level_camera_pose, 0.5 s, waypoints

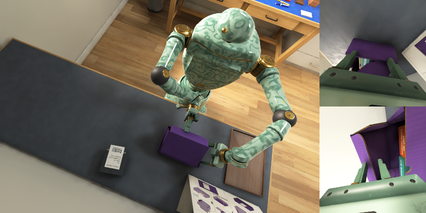R 228 830 210, -36 -1 -93, 2 100 -2, 32. L 345 896 102, -42 89 16, -38 -1 -92, 89. Base. Camera 1780, 10 92 38, 99 -10 0
R557707303464499407502600498032 L586724275458589516462499408089 B500500500

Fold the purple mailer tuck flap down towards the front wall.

R559715306471554421521584549038 L587727275460590516462500408090
